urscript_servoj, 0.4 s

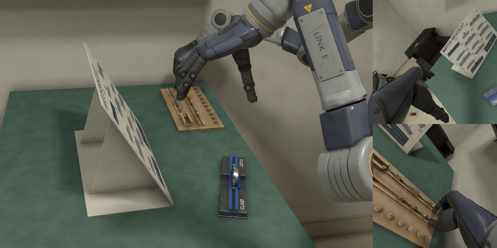R joints 53 53 -47 56 53 -62 -44, 613 -448 61, 7 -16 -98, 93 37 0, 7, tips 15 31 125, 15 62 125, 6 43 75, -10 40 66, -21 39 59. L joints 60 71 -35 111 63 -115 23, 437 320 342, 0 0 -100, -100 0 0, 96, tips 15 12 123, 21 -106 124, 4 -106 125, -13 -107 122, -28 -104 102. Torso joints 588. Base. Camera 370 1132 676, 13 -89 -44, -99 -16 3
servoj([0.9225, 0.9254, -0.8179, 0.9763, 0.9191, -1.0781, -0.7641]) # right
rq_move(237) # right
set_thumb([0.015, 0.031, 0.125]) # right
set_index([0.015, 0.062, 0.125]) # right
set_middle([0.006, 0.043, 0.075]) # right
set_ring([-0.010, 0.040, 0.066]) # right
set_little([-0.021, 0.039, 0.059]) # right
servoj([1.0447, 1.2442, -0.6094, 1.9435, 1.0921, -2.0037, 0.4016]) # left
rq_move(0) # left
set_thumb([0.015, 0.012, 0.123]) # left
set_index([0.021, -0.106, 0.124]) # left
set_middle([0.004, -0.106, 0.125]) # left
set_ring([-0.013, -0.107, 0.122]) # left
set_little([-0.028, -0.104, 0.102]) # left
set_torso([0.588])
set_base([0.000, 0.000, 0.0000])

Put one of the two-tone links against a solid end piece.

servoj([0.9284, 0.9238, -0.8454, 0.9580, 0.9383, -1.0498, -0.7720]) # right
set_thumb([0.015, 0.031, 0.124]) # right
set_index([0.015, 0.063, 0.125]) # right
servoj([1.0458, 1.2408, -0.6115, 1.9454, 1.0902, -2.0020, 0.4008]) # left
set_torso([0.589])
set_base([0.000, 0.000, -0.0002])
